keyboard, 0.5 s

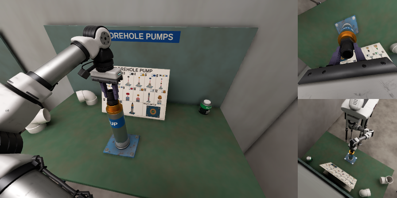R -163 278 408, 0 100 0, -96 0 28, 38. Base. Head 5 36. Camera 647, 0 59 81, 100 0 0

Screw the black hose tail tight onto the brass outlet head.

> q7 z2
